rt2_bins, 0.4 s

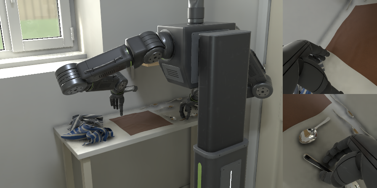R 331 -189 813, 0 -1 -100, 100 2 0, 16, tips 13 26 104, 20 54 105, 5 55 105, -8 33 55, -18 32 50. L 371 191 922, 0 0 -100, -93 37 -1, 81, tips 13 10 103, 18 -89 104, 3 -90 105, -11 -90 102, -24 -88 86. Base. Camera -875 835 1420, 82 -50 -29, -53 -85 -3

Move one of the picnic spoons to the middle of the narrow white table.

0 128 129 128 128 128 128 211 128 131 128 128 125 128 128 126 128 128 128 128 128 128 128 128 128 128 128 128 128 0 128 128 128 128 128 128 128 128 128 128 128 128 128 128 128 128 128 128
